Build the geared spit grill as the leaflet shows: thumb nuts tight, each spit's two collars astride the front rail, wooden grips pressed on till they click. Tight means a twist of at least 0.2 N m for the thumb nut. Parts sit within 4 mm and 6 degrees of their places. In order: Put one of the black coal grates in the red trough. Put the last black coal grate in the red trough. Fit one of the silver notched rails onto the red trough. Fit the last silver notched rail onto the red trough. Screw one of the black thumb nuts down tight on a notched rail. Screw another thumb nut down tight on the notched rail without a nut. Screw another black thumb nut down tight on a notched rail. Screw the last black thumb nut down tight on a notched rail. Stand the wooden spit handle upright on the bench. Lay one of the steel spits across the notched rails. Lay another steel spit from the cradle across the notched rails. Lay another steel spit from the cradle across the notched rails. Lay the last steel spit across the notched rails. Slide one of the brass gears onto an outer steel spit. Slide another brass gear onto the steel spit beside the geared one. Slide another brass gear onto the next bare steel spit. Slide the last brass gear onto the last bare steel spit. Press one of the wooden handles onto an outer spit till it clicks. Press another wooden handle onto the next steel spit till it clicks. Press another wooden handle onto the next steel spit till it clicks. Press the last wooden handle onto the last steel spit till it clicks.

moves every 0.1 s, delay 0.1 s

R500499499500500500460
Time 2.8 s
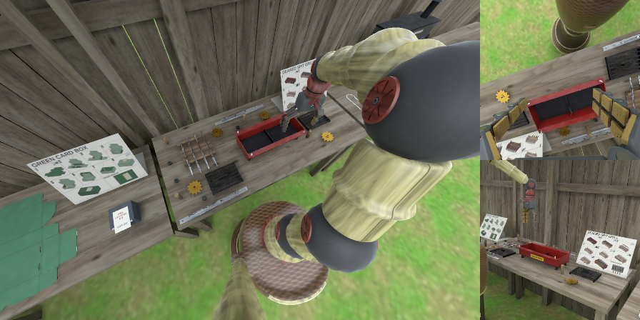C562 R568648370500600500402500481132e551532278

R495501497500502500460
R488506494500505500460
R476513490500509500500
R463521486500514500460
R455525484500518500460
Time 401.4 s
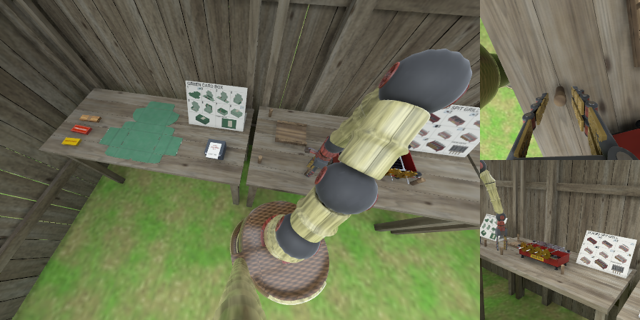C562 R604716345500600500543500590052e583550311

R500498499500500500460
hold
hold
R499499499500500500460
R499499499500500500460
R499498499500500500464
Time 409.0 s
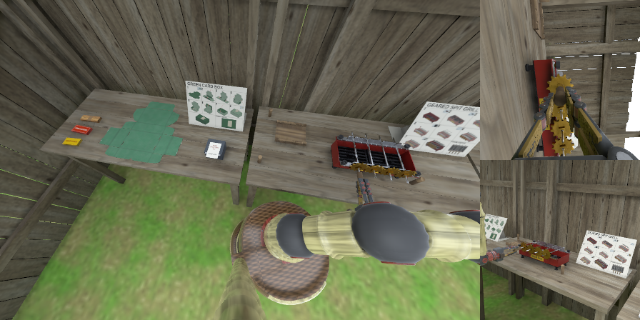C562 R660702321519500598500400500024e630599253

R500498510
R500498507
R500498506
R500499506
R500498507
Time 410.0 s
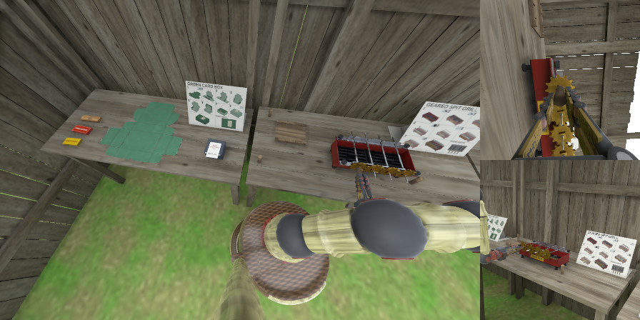C562 R661702327519500598500400500024e631599259

Re491501504
hold
hold
R499499503
R498499498
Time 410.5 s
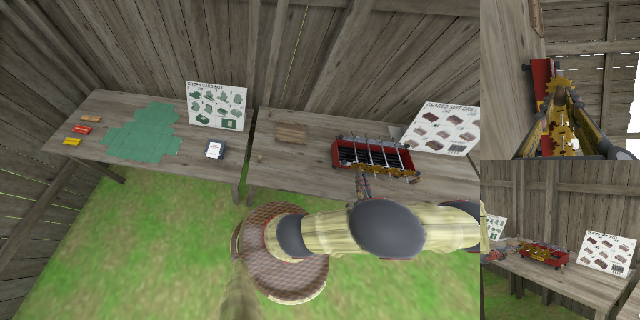C562 R661702328519501598500400500024e629599259

R497499496
R497498496
R497498496
hold
hold
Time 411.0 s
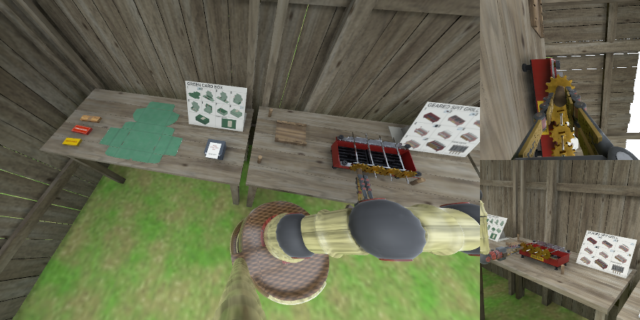C562 R660702325519501598500400501023e628599256

hold
R499499501
R499499504500500500516
hold
hold
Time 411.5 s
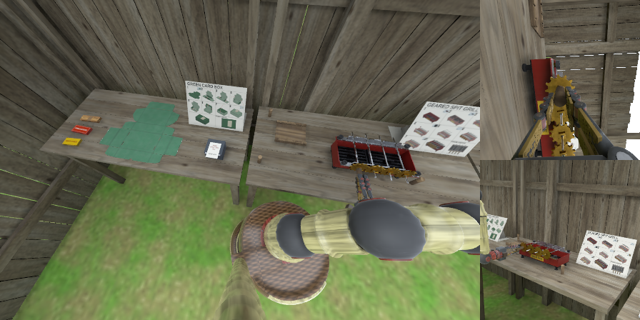C562 R661702326519501598500400501024e628599257

hold
hold
hold
hold
hold
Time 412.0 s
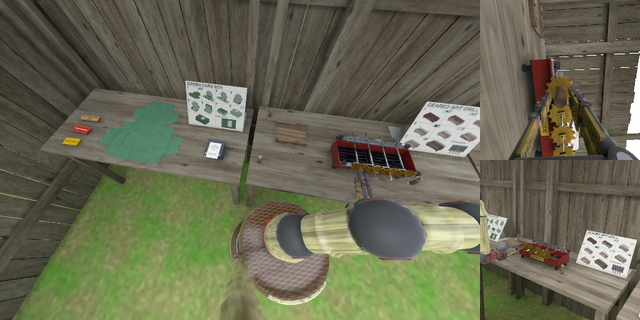C562 R661702326519501598500400501040e628599257

hold
hold
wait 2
R500498499
hold
hold
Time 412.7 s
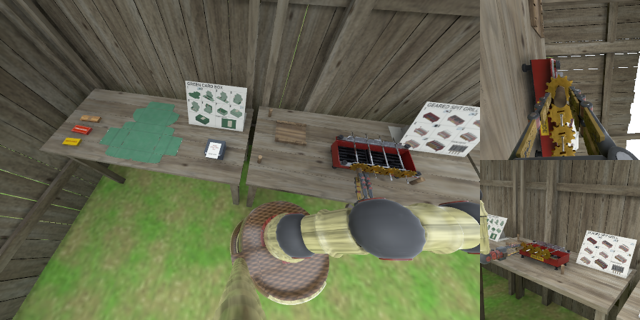C562 R661702326519501598500400501040e628599257

hold
R498498494
R496498487
R494498476
R492497469499500500512
R488494477493500501500
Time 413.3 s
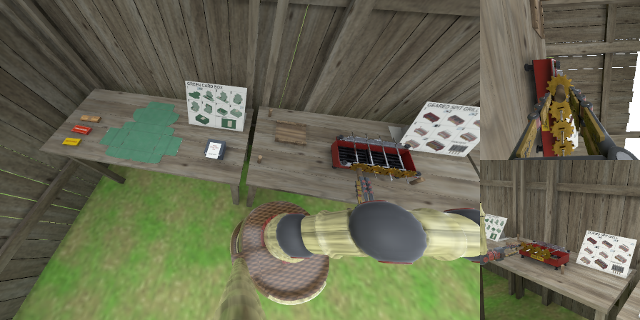C562 R659702319519501598500400501040e628599253

R485491491486499503500
R482489503481499503500
R482490507480500504500
R484490508480500504500
R485490507480499504500
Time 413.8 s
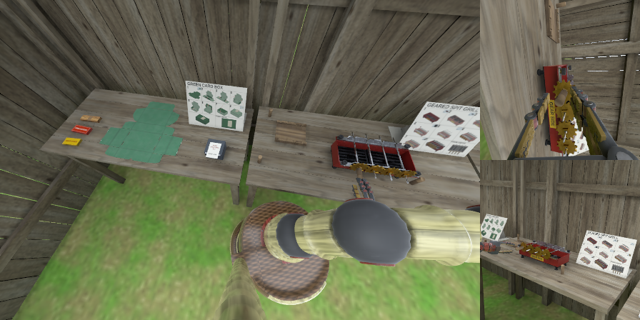C562 R652698317519528594506404527050e617580251

R485489506480499504500
R484489506480499504500
R484489506480499503500
R483490507481499504500
R483490507481500504500
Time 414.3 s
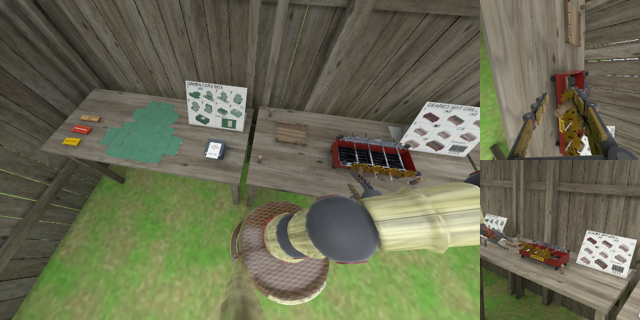C562 R645694320515560578511420559052e597557260

R483491507480500504500
R483492506480499504500
R483493506481499504500
R483494506481500504500
R482494506481500504500
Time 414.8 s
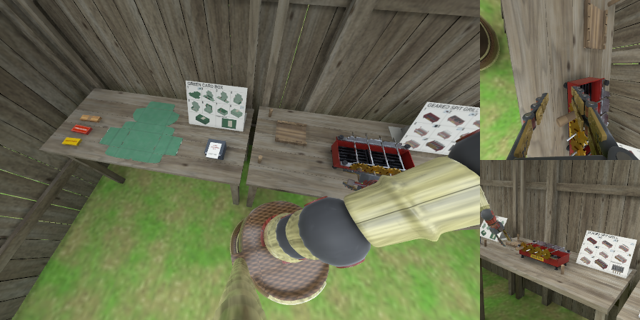C562 R636690324510584553515446583052e582542268

R483495506482500504500
R484496505483500504500
R484497505484500504500
R484498505485499503500
R484498504484500503500
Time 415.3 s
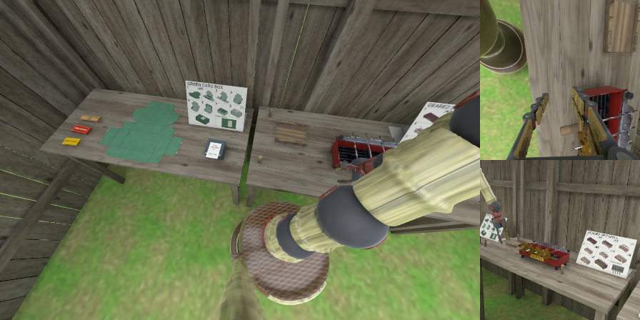C562 R628689327504597525518475595052e578534276

R483498504483500504500
R480498507483500503500
R468500513489500502500
R455503519
R447505522
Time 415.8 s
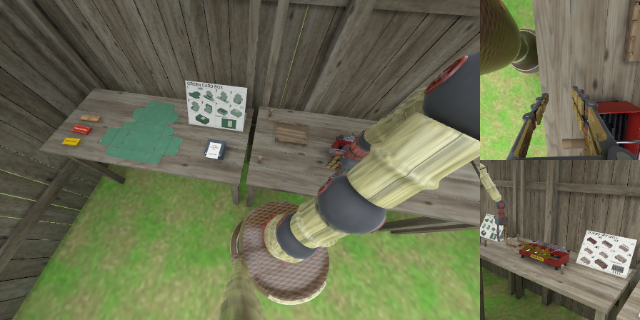C562 R615689332500600500518500598052e575535286

R447507523
R448509524
R449510525
R448510524
R448509524
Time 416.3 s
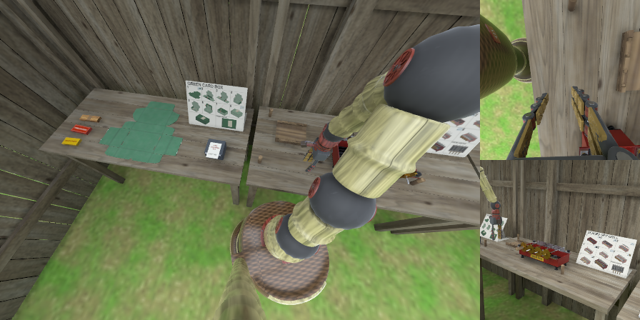C562 R590694345501600499518501598052e566535294

R448509524501500501500
R448509524
R448509523
R449509523
R454508521
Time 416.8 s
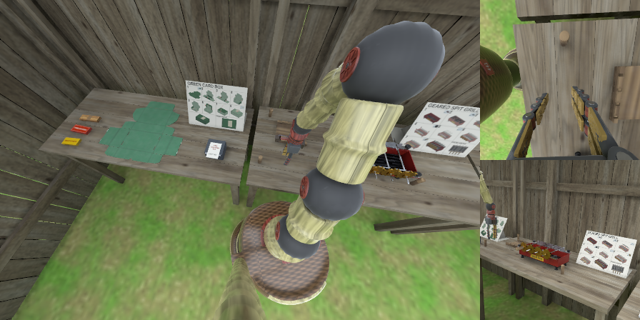C562 R564699357501600499517501598052e556539304

R461507518
R473504513
R484502507
R493500503
hold
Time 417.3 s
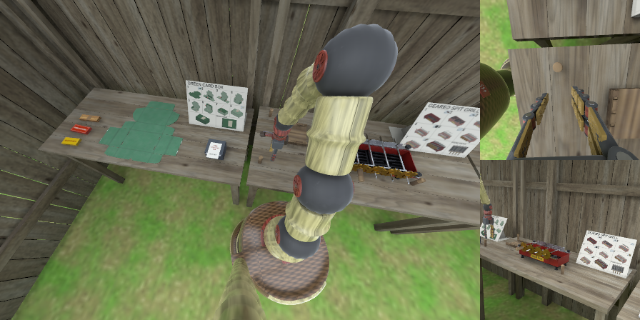C562 R549702364501600500517500598052e548542311

hold
hold
hold
hold
R502499499
hold
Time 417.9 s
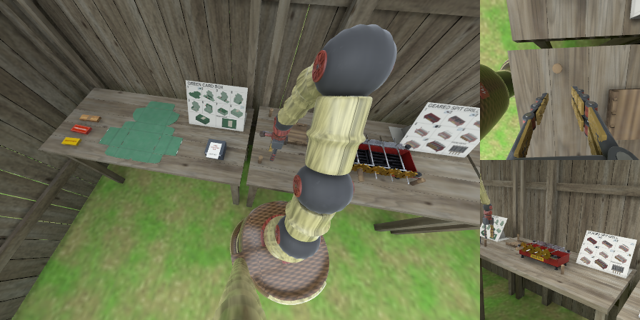C562 R549702364500600500518500598052e548542311

hold
R500498499
hold
R497499499
R483502501
R469506503
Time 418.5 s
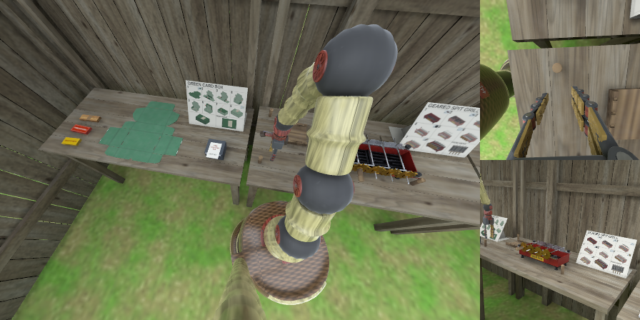C562 R548702364500600500518500598052e548542312

R462514503
R466522502
R479524501
R493522500
R501515499
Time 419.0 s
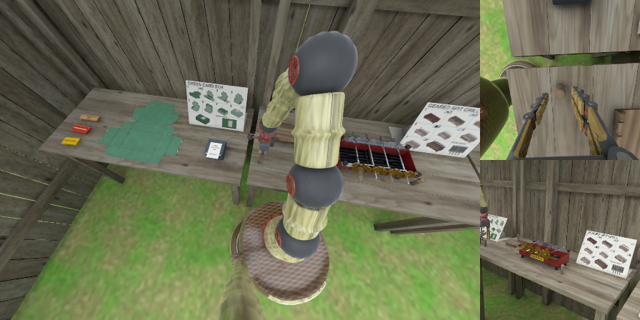C562 R534711366501600500518500598052e540548319

R503509499
hold
hold
R500499499
R500499499500500500460
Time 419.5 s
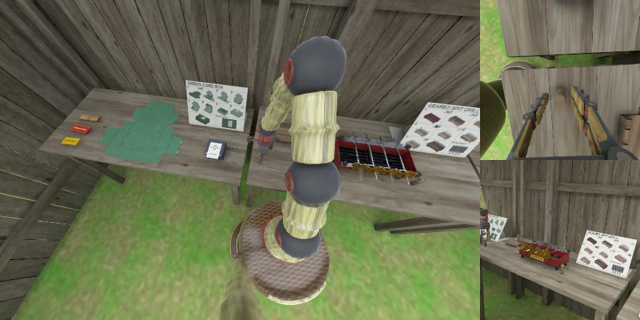C562 R534716366500600500518500598052e539551323

R500499499500500500460
R501498499500500500460
hold
hold
R501499499500500500460
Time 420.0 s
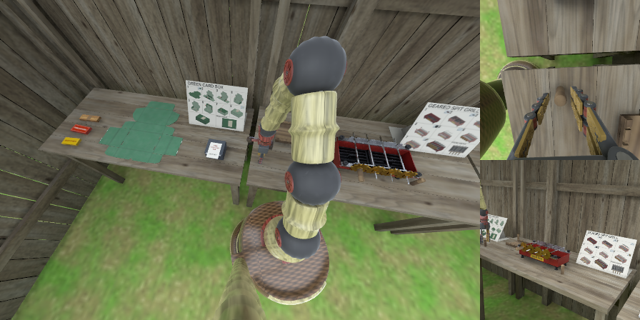C562 R533716366500600500518500598044e539551323

R501499500500500500460
hold
hold
hold
hold
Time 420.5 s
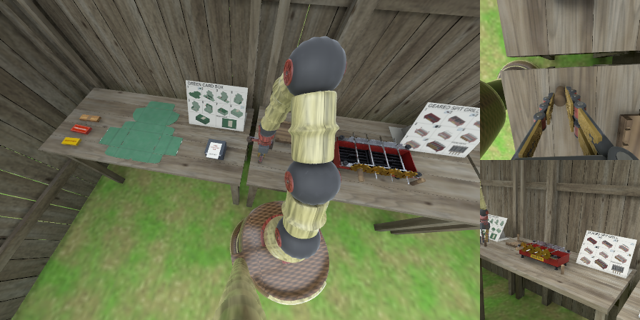C562 R534716366500600500518500598024e539551323

R500498499
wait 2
R501498499
R501493499
R502487499
R508480497
R516476495
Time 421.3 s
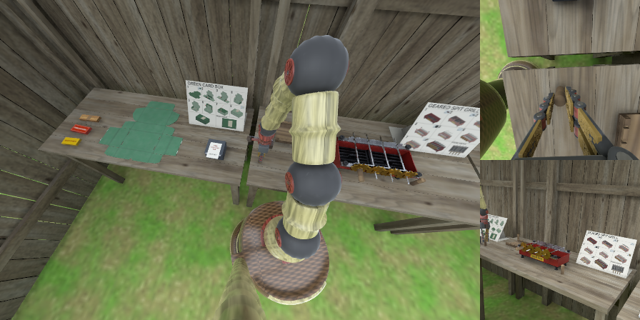C562 R534714365500600500518500598024e539550321

R531474492
R544474490
R551475488
R552475487
R552474487
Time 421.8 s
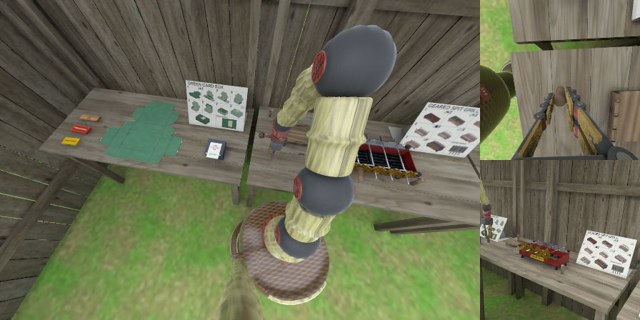C562 R550702362499600500518500598024e549541309

R552474488
R552474487
R551475487
R551474487501500499500
R552474487503500498500
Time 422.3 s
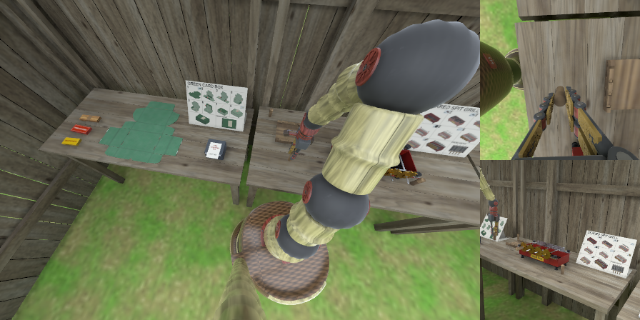C562 R576689356499600500518500598024e559535296

R552473488509500497500
R551474488514500496500
R551474488517500496500
R551473488517500496500
R551473488517500496500e503494474
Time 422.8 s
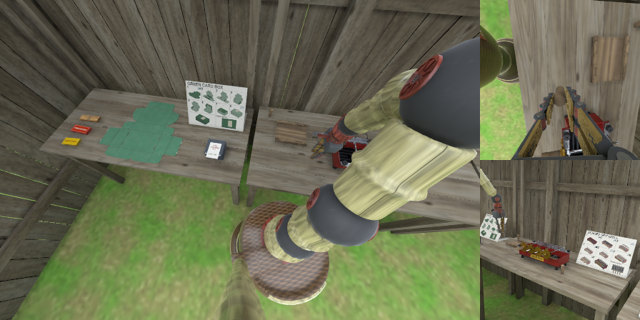C562 R602677351502598519517481597024e562530279

R551474489518500496500e503495479
R551475488518500495500e505498483
R551476487517501495500e508501486
R551477486517501496500e513503490
R551481484518500496500e523505494
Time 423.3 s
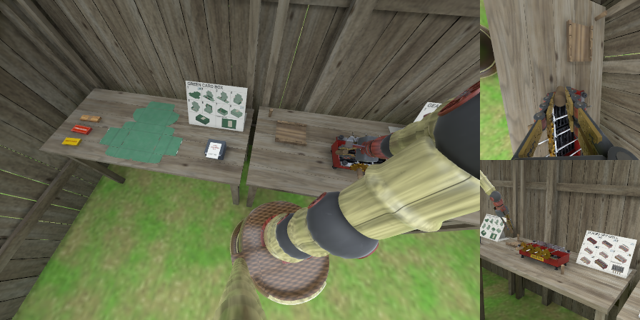C562 R628664346508587548516451586024e564529269

R552490480518500496500
R551500475518500496500
R546511471518500496500
R541520469519501495500
R534528468518501495500
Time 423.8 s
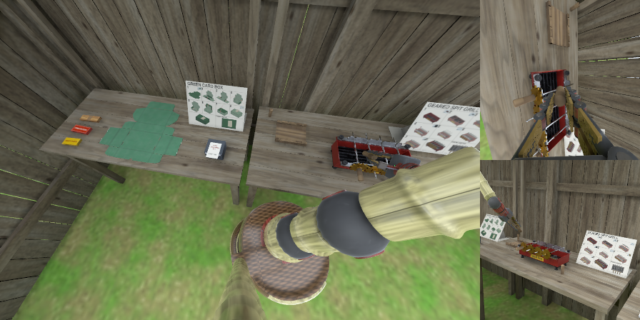C562 R654661335512567573512426566024e582534265

R529534468518500496500
R525537468518500497500
R524538468518501497500
R524538468518501496500
R524538468518500496500
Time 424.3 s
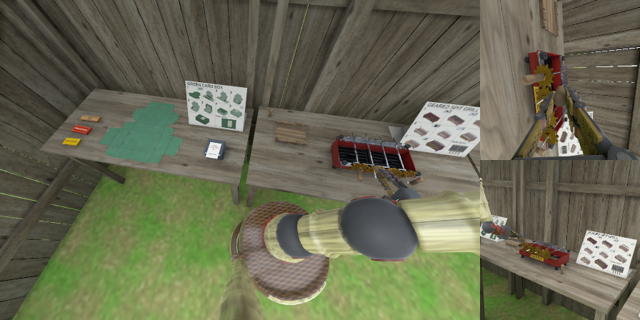C562 R670679319516539591508408539024e615556255

R524538468518500496500
R524538469517501497500
R522534478516501497500
R518527490514501498500
R511515503509501498500
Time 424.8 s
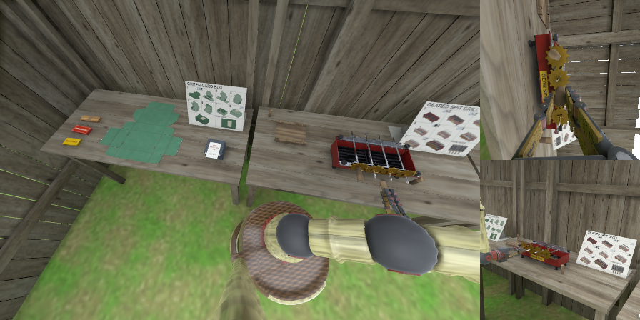C562 R683698304517508598502400508024e640593240

R505505511
R500498511
R499497505
hold
hold
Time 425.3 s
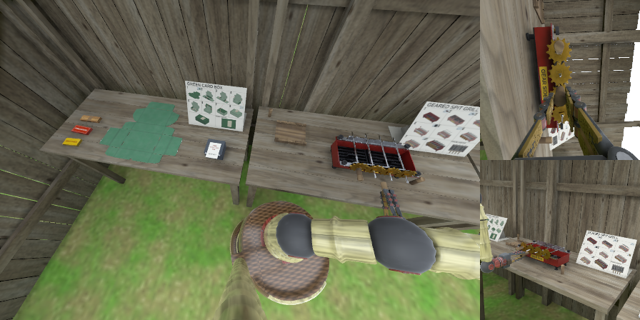C562 R686703306518500598500400500024e644602241

hold
hold
R498498502
R497498502
hold
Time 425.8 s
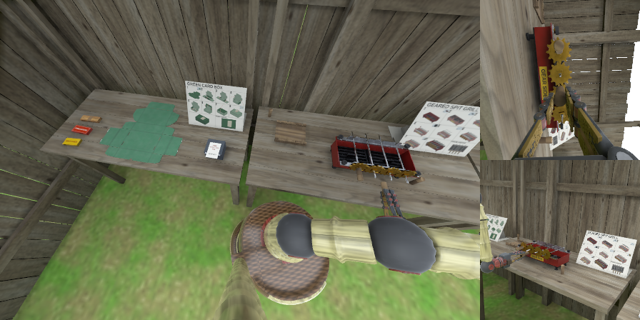C562 R686703306518500598500400500024e644602241

hold
hold
R489498504
R479497506499501500500
R476497507
R480497506499501500500
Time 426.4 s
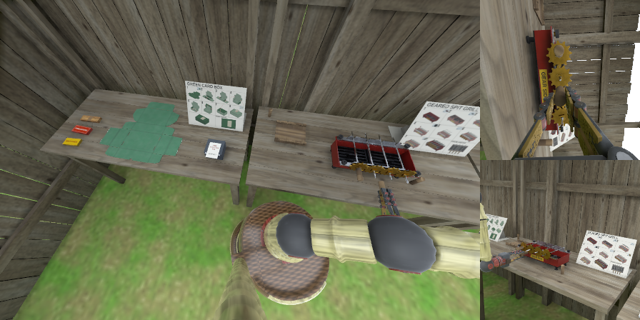C562 R682702307518501598500400501024e642600242

R490498509
R498499511
R501499512
R501499510
R501498509
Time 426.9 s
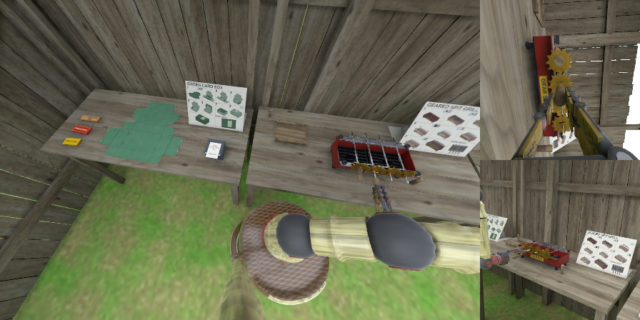C562 R678702312519502598500400502024e642599245

R500498508
R500498505
R499498502
Re504499500
hold
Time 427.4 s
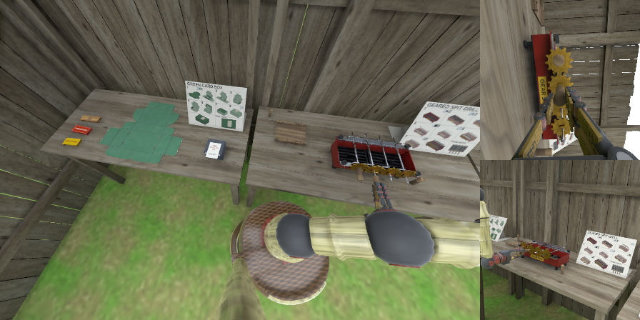C562 R678702315519502598500400502024e642599248

hold
R500499507
R501499514
R502499517
R501498515
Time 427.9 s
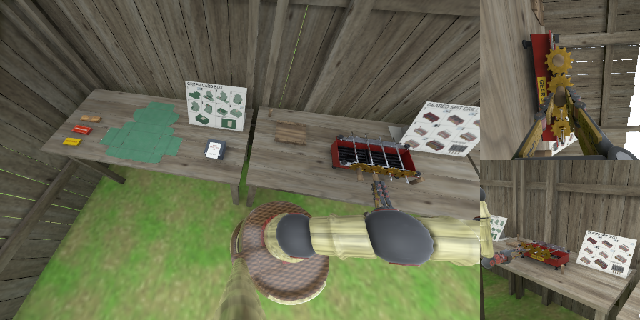C562 R679702318519502598500400502024e643599250

R501498511
R500498507
R500498505
R500498507
R500498508
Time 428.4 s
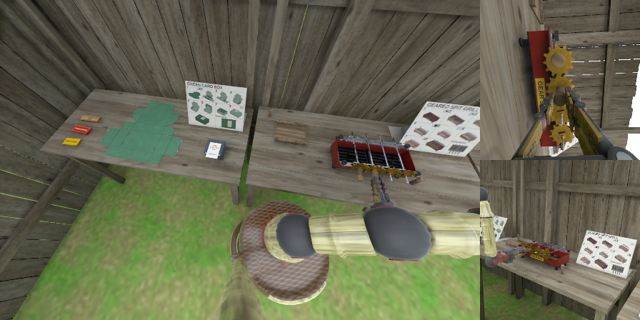C562 R680702322519502598500400502024e643599254

R500498510
hold
hold
hold
hold
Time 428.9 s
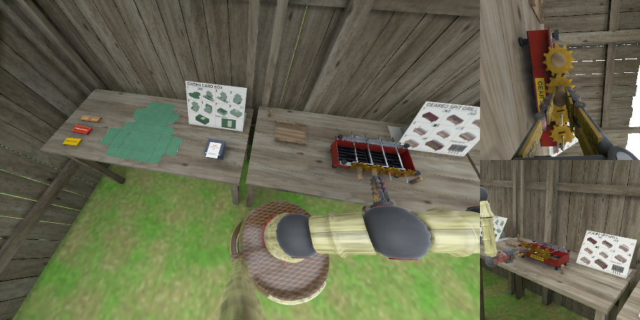C562 R680702324520502598500400502024e643599256

R499498503
R498498499
R498498497
R497498496
R497498496
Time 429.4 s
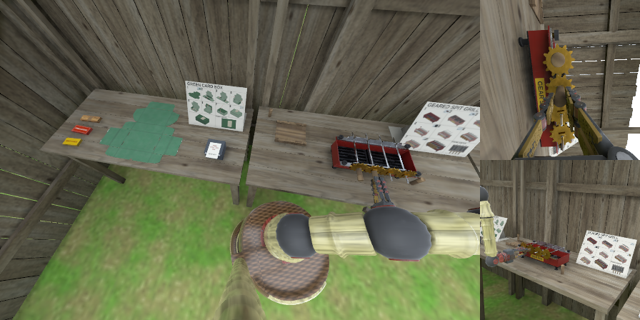C562 R680702322520502598500400502024e643599254

hold
hold
hold
R499498502
R499498504500500500516
R499498504
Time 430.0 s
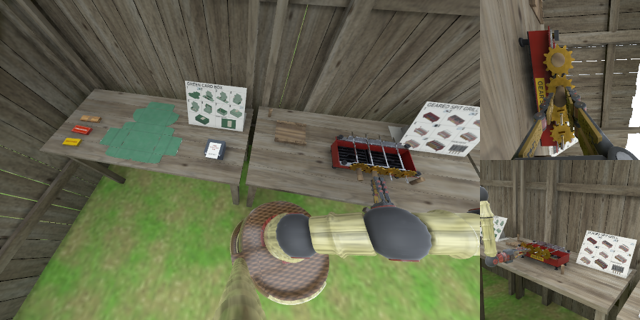C562 R680702322519502598500400502024e643599254

hold
hold
hold
hold
hold
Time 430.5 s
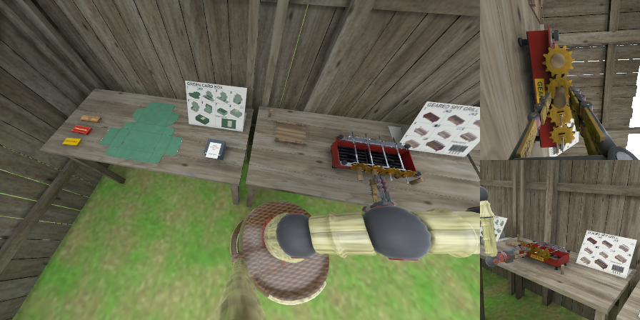C562 R680702323519502598500400502040e643599254

hold
R499499500
hold
R499499499
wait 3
R498498494
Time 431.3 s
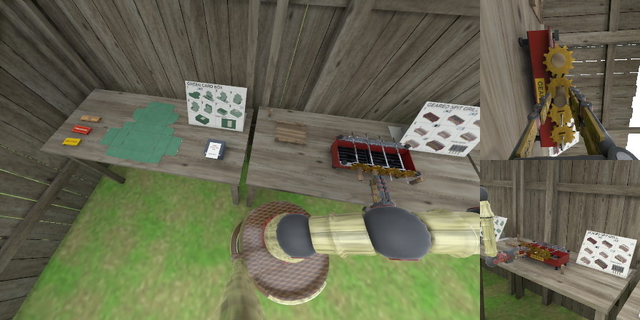C562 R680702323519502598500400502040e643599254

R497498487
R494498476
R491499469500500500512
R483498469
R473498474
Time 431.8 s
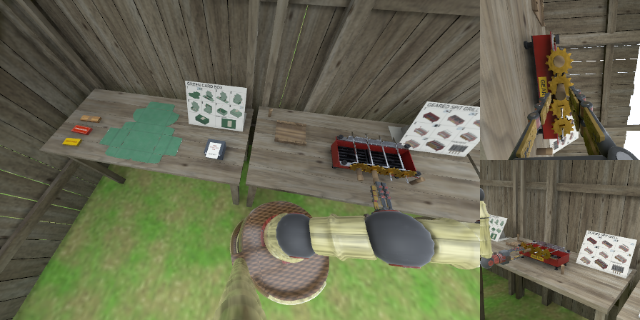C562 R677702313520502598500400502040e642598247

R461498477
R453499478
R453499480
R458499483
R470499488
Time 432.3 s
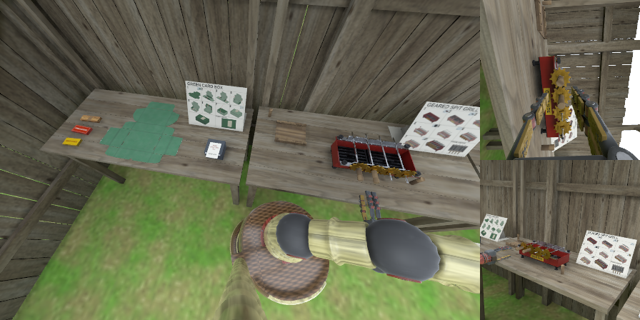C562 R657702301520502598500400502052e638596235

R482499493
R491499498
hold
hold
hold
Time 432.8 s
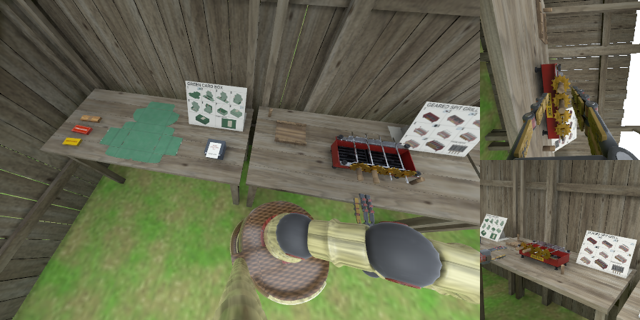C562 R651702298520502598501400502052e636596230

hold
B502492499
B506478498
B510464497
B511457496
B511458496
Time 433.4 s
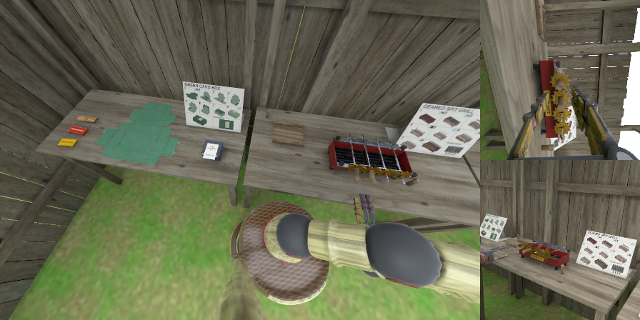C562 R652701299520502598500400502052e638596232

B509465497
B506479498
hold
hold
hold
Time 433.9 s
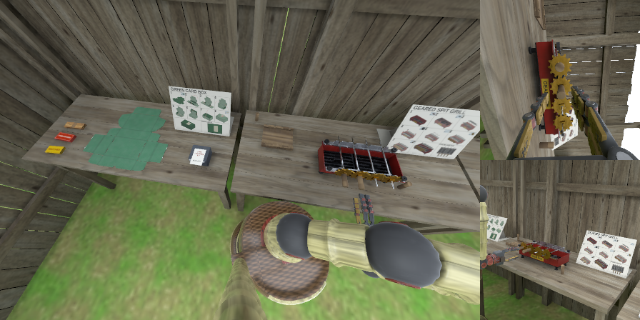C562 R649702298519502598501400502052e633596229

hold
hold
hold
hold
hold
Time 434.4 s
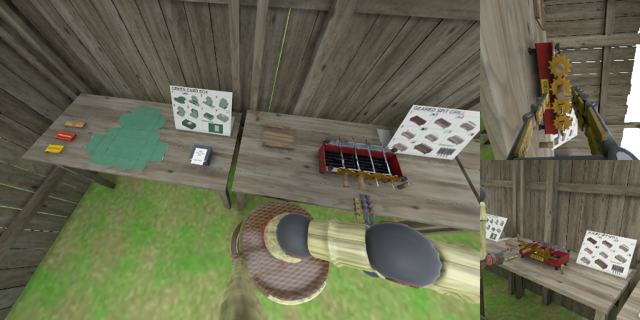C562 R651702298519502598501400502052e636596230

hold
hold
R496492505496500501500
R491484510492500501500
R485473516487500502500
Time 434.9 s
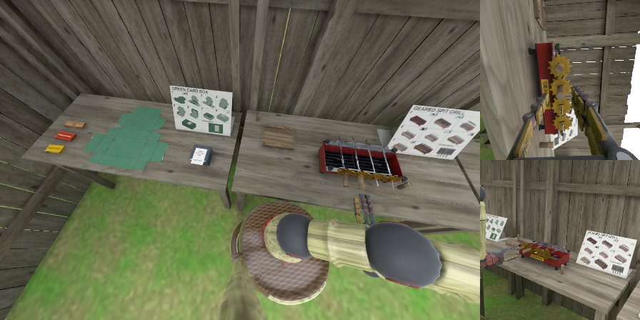C562 R650701299520504598501400503052e635594231

R481467521483500503500
R480462522481500503500
R479462523481499504500
R480462522481499504500
R480462522481499504500
